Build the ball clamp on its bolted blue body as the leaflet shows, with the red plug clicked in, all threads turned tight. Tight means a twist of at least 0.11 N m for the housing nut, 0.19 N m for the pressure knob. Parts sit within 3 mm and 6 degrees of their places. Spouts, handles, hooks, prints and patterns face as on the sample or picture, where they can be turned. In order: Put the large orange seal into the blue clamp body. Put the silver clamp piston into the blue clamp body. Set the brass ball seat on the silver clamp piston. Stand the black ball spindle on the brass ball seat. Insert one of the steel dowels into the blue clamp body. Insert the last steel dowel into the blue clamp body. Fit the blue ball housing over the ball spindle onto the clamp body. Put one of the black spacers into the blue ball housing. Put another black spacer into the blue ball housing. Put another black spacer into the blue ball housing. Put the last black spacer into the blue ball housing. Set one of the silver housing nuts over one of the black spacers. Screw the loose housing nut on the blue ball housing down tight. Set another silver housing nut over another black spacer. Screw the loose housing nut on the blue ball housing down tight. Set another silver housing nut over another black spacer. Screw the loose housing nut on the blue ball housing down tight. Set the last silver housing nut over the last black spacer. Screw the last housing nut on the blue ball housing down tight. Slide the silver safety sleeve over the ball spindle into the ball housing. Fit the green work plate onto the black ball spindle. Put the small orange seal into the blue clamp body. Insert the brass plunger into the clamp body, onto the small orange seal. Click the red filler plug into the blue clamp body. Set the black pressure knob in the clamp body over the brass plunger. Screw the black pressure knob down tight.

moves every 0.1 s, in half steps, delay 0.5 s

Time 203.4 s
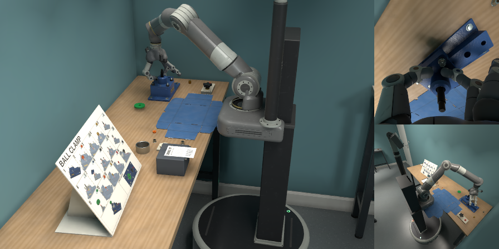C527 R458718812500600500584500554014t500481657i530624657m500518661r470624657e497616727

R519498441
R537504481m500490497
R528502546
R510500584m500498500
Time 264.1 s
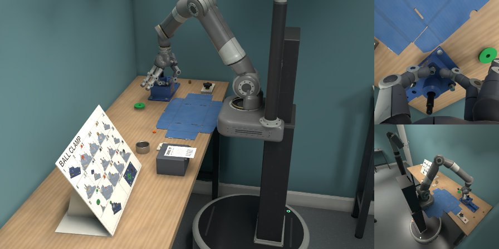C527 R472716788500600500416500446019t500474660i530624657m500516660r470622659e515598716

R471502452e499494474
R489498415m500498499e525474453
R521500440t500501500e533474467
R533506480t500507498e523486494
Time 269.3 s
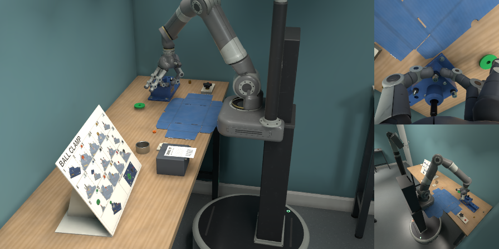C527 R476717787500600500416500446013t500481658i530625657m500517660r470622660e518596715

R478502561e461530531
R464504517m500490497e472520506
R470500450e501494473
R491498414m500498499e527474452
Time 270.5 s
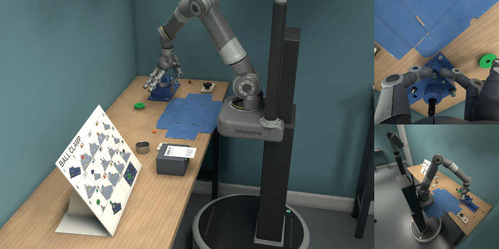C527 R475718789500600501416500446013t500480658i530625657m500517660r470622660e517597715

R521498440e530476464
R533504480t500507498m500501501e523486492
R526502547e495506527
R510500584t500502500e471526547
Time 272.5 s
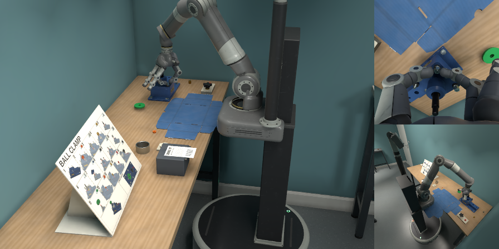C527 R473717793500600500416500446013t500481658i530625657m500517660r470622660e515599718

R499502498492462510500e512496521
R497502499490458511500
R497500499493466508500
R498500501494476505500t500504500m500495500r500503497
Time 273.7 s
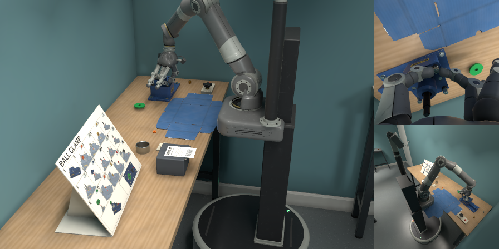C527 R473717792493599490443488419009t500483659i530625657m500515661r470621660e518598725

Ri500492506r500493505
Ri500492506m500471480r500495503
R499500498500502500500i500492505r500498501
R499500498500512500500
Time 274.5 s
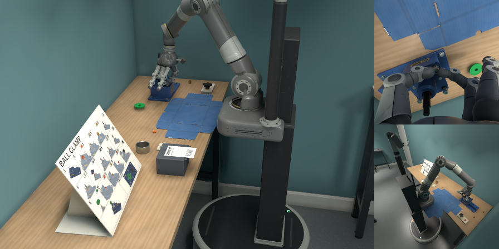C527 R473717792493599490442488419006t500483658i530611668m500512659r470606672e518598725

R499502498500544500500i500497502
R500502500500544500500i500496502e490502483
R500502500500540500500
R499502498500526500500i500499500
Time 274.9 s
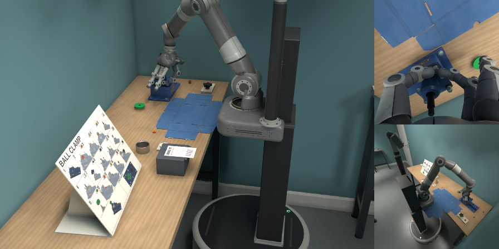C527 R472717792491599492427488433006t500483658i530604672m500512660r470603673e518598723

R499502498498512501500i500499500
R499502498498506501500i500498501
hold
Ri500497501
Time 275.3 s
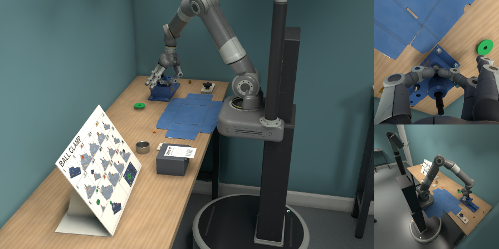C527 R472717792489599496410488459006t500483658i530600675m500512660r470603673e517597720

hold
hold
R499502498500510500500
R499502498500520500500
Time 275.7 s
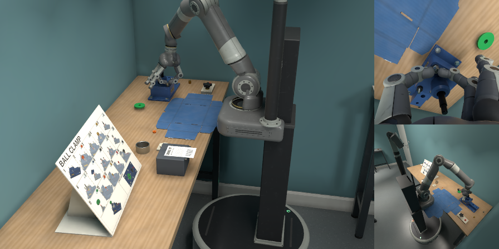C527 R472717792488599496406488467006t500483658i530598675m500512660r470603673e517597719

R499502498500528500500
R497502499500534500500
R498502501500536500500
R497502499498536501500
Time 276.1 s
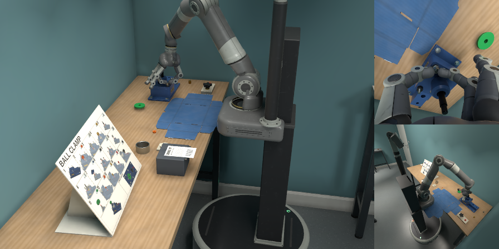C527 R472717792488599496406488468006t500483658i530595676m500512660r470603673e517597719

R499502498498536501500
R497502499500534500500
R498502501500522500500
R498504501500510500500
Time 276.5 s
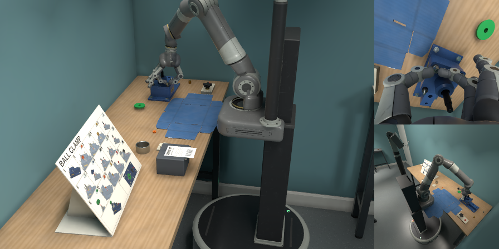C527 R472717792488599499401488489006t500483659i530595676m500513660r470603673e516597717

hold
hold
hold
R498502501500502500500t500511493m500484491r500503498
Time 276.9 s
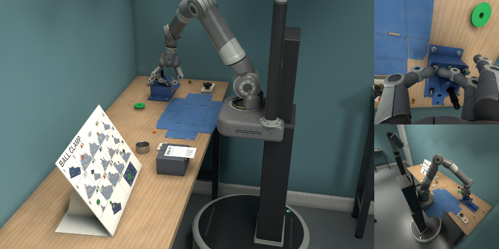C527 R472717792488599502402488512007t500483659i530595676m500513661r470603673e515598714

Rt500499500m500499500r500501500e493506494
Rt500498500m500501500
Rt500497500m500503500
Rt500496500m500505500
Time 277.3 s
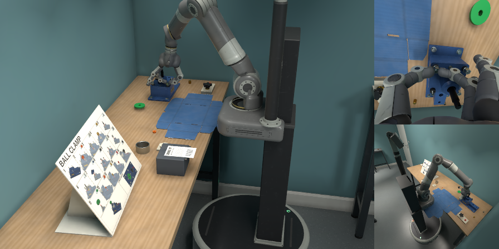C527 R472717792488599502402488514007t500483659i530595676m500513661r470603673e515598713

Rt500494500i500508496m500508500r500506496
Rt500494499i500519490r500513491
Rt500498499i500520488m500504500r500516488
R500498500i500516489m500501500r500515489
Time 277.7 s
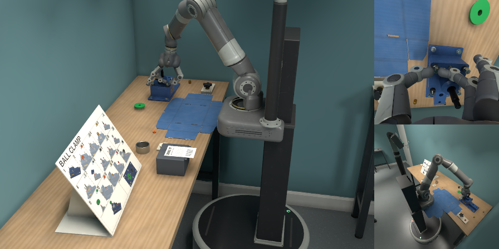C527 R472717792488599502402488515008t500481659i530595676m500513660r470603673e514598713

R500488500i500510492r500510492
R500468500t500501500i500510492r500506495
R500444500r500503497
R499424503
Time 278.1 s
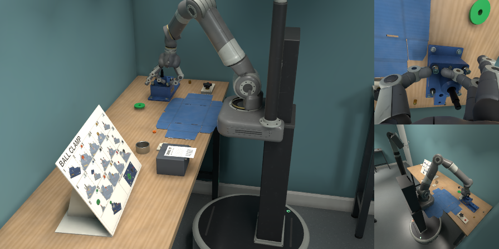C527 R472717792488599502402488515021t500476658i530607670m500521660r470611668e514598713

R500420515t500497500i500502498m500503499r500503498
R497426537501500497500r500505496
R492454563502498495500m500503500r500504496
R488492585504498494500r500501499e441538545
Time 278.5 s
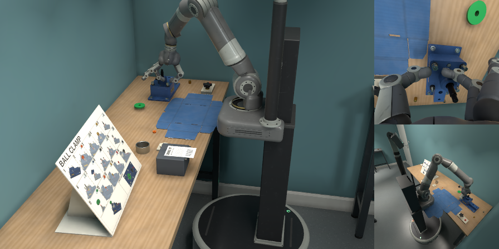C527 R472712792488599502402488515021t500477658i530621660m500521660r470623658e516597712

R488524598504498494500e429552557
R489540600505498496500r500503497
R490546602506498495500r500503497
R490546602506498495500
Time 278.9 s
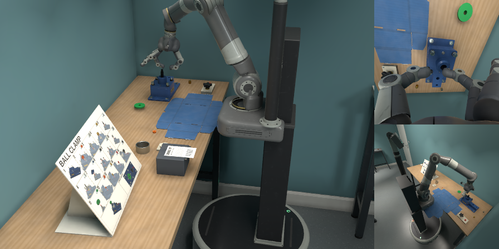C527 R472696798489599503402488515025t500475658i530624657m500523660r470625657e521594711

R488546598507498497500
R490546597507500497500
R491544599507500497500e473576574
R489546600507498497500
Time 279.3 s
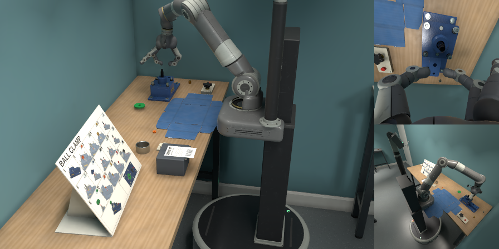C527 R469701819494600505401493513027t500474658i530624657m500524660r470623659e508604724

R488544594507498497500
R492540587507498497500
R493538567
R495536537
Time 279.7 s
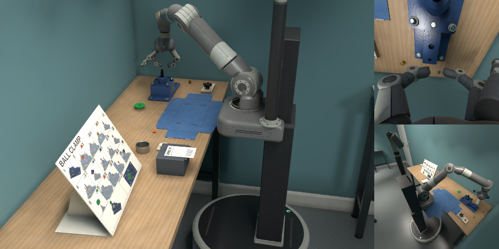C527 R467710841498600509401497512027t500474658i530624657m500524660r470623659e500619741

R497524512503500501500
R499510503
hold
R500500500
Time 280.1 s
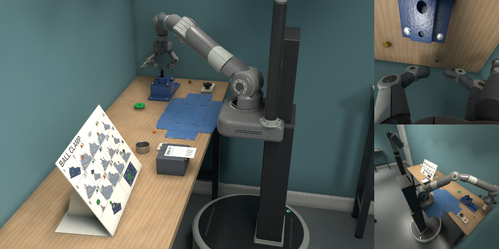C527 R465719860502599513401500511027t500474658i530624657m500524660r470623659e498637758

hold
hold
hold
R500518500
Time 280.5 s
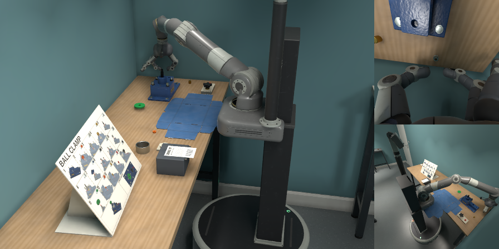C527 R465724863502599513401500511027t500474658i530624657m500524660r470623659e498643762

R500536500
R500544500
R502540499
R501534497
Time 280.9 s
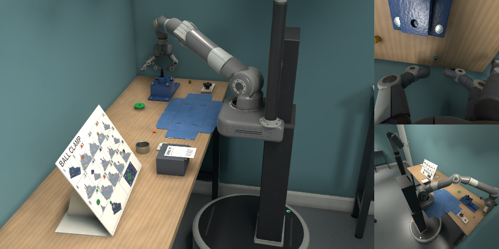C527 R465724863501599514401500511027t500474658i530624657m500524660r470623659e498642762

R499528498
R500514500
R500504500
R500500500
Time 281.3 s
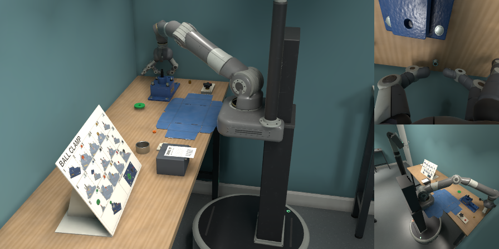C527 R465731863502599514401500511027t500474658i530624657m500524660r470623659e498645763

hold
hold
hold
R500500500t500505500m500495500r500502498
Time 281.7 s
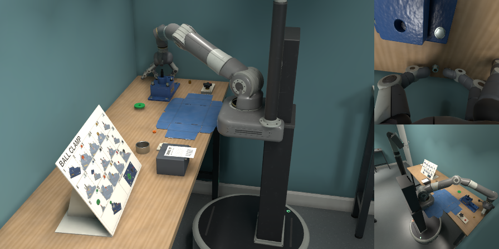C527 R465736863501599514401500511027t500474658i530624657m500524660r470623659e497647763

R500502500
Rm500495500
Rt500503500m500495500
Rt500503500m500495500
Rt500503500m500495500
Rt500504500m500495500
Rt500504500m500495500
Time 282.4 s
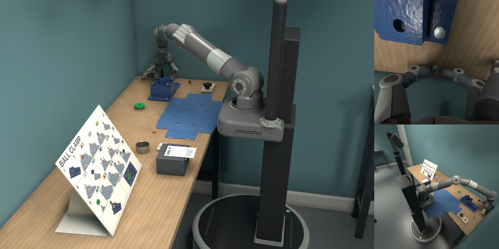C527 R464736863501599514401500511020t500477658i530624657m500520660r470622660e497647763

Rt500504500m500495500
Rt500500499m500499499
Rt500501498i500497503m500496497r500501499
Ri500493506r500498502
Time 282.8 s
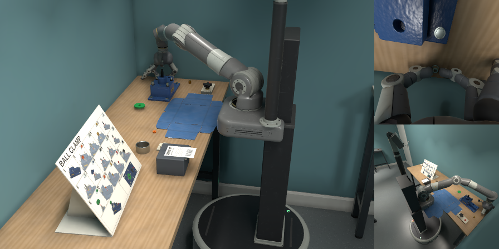C527 R465736863501599514401500511011t500480658i530624657m500515660r470622660e497647763

R500498500t500503498i500493506m500496498r500496504
R502480499t500503499i500492506r500495504
R502460495500502500500i500492506
R504440480500508500500i500492506r500497502e493470475
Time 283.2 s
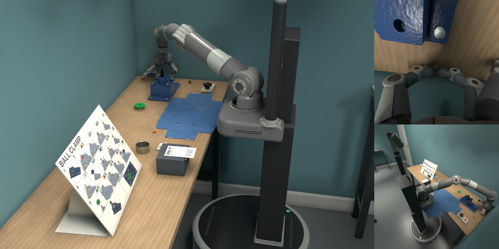C527 R465736863501599514401500511008t500482658i530624657m500513661r470622660e497647763

R506432466500516500500i500492505e490458460
R510440449500526500500
R515456436499532498500
R516468431499536498500i500497502
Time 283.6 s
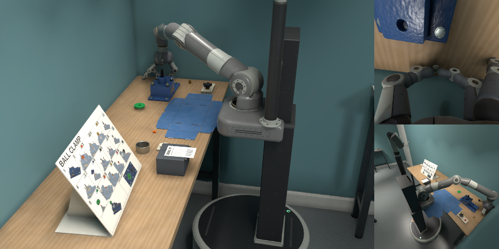C527 R465734863501599514401500511007t500481658i530616664m500512660r470616665e497646763

R516476429499536498500
R516480429499536498500
R516480429499536498500e486472436
R516480429497536499500e489476437
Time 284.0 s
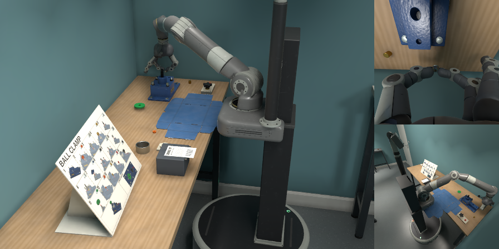C527 R467721854503599514403499526007t500482658i530607670m500512660r470610669e495636754

R516478431497536499500e492478440
R516480431499536498500
R515480432499536498500
R515482432499534498500
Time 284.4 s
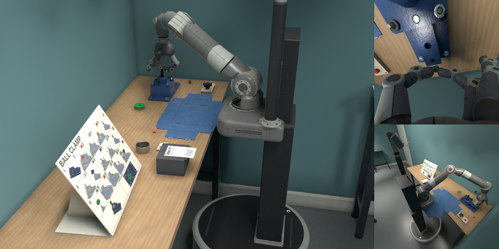C527 R470715839507599513414499551007t500482658i530605671m500512660r470610669e493626739

R515486438497530499500
R510504460497520499500
R502520486
R499518498499502498500
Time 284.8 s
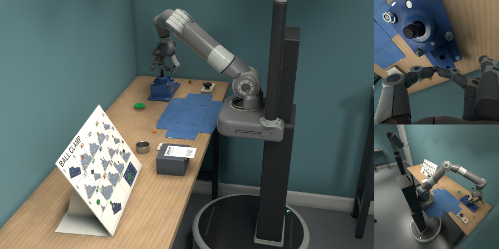C527 R474711824509599510431499572007t500482658i530605671m500512660r470610669e491621725

hold
R500500500
hold
hold
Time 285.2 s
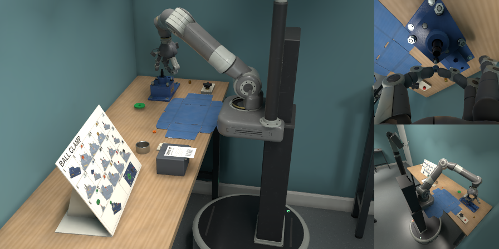C527 R477710813511599508446499584007t500482658i530605671m500512660r470610669e492617714

hold
R502500499
Re512488508
Re529472515
